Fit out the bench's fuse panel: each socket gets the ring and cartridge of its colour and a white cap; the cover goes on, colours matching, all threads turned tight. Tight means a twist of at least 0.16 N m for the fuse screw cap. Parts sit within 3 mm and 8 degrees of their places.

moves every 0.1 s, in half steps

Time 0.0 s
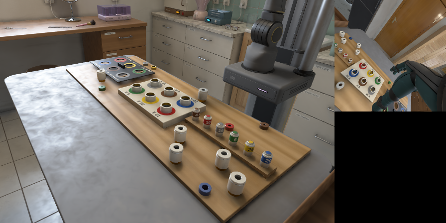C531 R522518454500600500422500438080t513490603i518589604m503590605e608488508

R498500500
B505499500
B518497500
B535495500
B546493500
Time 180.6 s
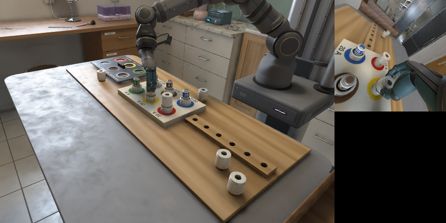C531 R490583422500600500499500400026t512519604i521557605m506558605e557513465

R500500500500652500500
R502500502500654500500
R502502502502654500500
R502502502500642500500
R502502502500628502500
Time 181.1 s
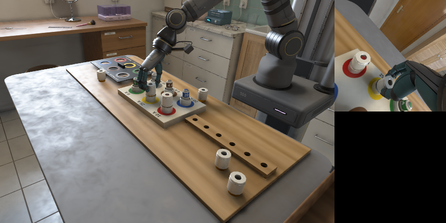C531 R490583422501600501416502446026t512520604i521558605m506559605e575498458

R502502500500618502500
R500504500500616502500e561522355
R500502500502618500500
R500500500504626501500
R500498498504636501500
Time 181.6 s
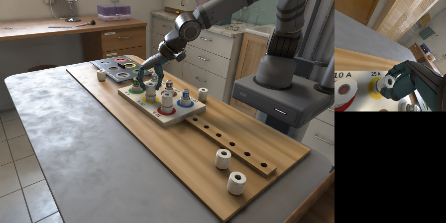C531 R490583423502600498402502522026t513520604i521559606m506559605e585501433

R500498498506646503500
R500498498506652503500
R500500498506646501500
R500500498504632501500
R502502498504602499500t502510498i499495499m500496499
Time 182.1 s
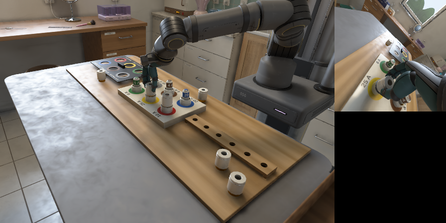C531 R490583423500600499460501592026t512519604i521558605m506558605e581523414

R502502498504568499500t501500500i500501500m500499500
R502502498502536498500t501499500m500501500
Rt501499500i500502500m500502500
R502500498500488498500t501498500i500502500m500502500
R500500500500456500500t501497500i500503500m500502500
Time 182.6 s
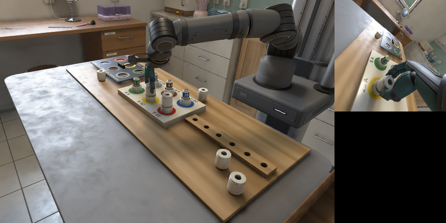C531 R490583422500600500478500598032t513517604i521561606m506561605e574529415

R500498500500418500500t501493500i500509500m500508500e568446489
R500498500500384500500t500494500i499508500m500507500
R500498502500362500500t500496500i499505500
R502500502500350500500
R502502502500352502500
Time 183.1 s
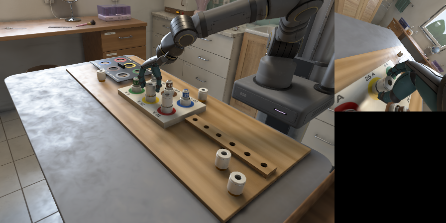C531 R490583423502600499416502554045t513511604i520569606m506568605e587514418

R502502500500360502500
R500500500499370504500
R498494498499378504500e454436651
R498490500499384504500
R496488499499384504500e447482628
